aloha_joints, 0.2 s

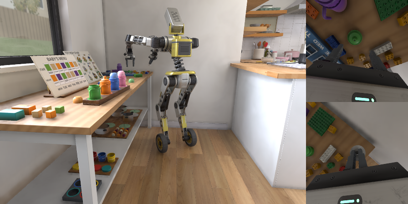R joints 78 7 -83 71 54 -65 45, 600 58 918, 53 23 -82, 40 -92 0, 10. L joints 102 43 -121 67 108 -72 37, 549 336 895, 1 0 -100, 30 -95 1, 80. Torso joints 391. Base. Camera -1692 979 1061, 89 -37 -26, -39 -92 0
[1.781, 0.743, -2.112, 1.169, 1.879, -1.260, 0.644, 0.73, 1.370, 0.119, -1.452, 1.233, 0.938, -1.130, 0.780, 0.09, 0.391, 0.000, 0.000, 0.000]

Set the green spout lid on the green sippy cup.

[1.725, 0.704, -2.099, 1.038, 1.902, -1.269, 0.603, 0.73, 1.370, 0.119, -1.453, 1.232, 0.938, -1.129, 0.780, 0.00, 0.391, 0.000, 0.000, 0.000]
